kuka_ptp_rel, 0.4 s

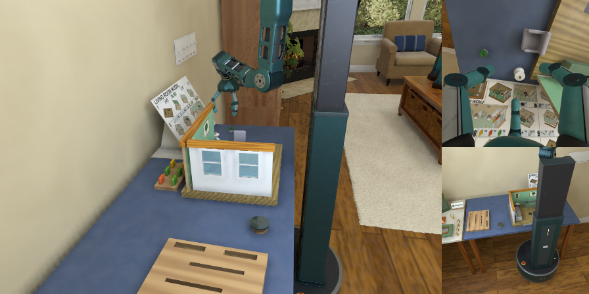R joints 36 -2 108 -32 -91 -113, 301 -215 149, 6 9 -99, 29 95 10, 90, tips 0 -50 153, 48 28 153, -48 27 153. Torso joints 838. Base. Camera -1 1113 631, 22 -87 -44, -97 -23 -5

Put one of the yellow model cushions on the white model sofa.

PTP_REL {A1 -20.03, A2 6.45, A3 2.26, A4 -5.90, A5 -12.45, A6 -16.04}
GRIP(89.8)
